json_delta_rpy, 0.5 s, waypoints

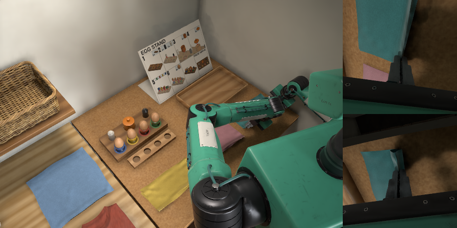R 585 -379 29, 31 14 -94, -87 -36 -34, 2. L 511 -204 25, 30 15 -94, -87 -36 -34, 2. Base. Camera -76 412 1070, 58 -21 -79, -33 -94 1

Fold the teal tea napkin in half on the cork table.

{"right": {"position": {"x": -2.5, "y": -1.2, "z": -4.8}, "rotation": {"roll": 0.3, "pitch": -0.2, "yaw": 0.0}, "grip": 0.00}, "left": {"position": {"x": -2.4, "y": -1.2, "z": -3.6}, "grip": 0.05}}
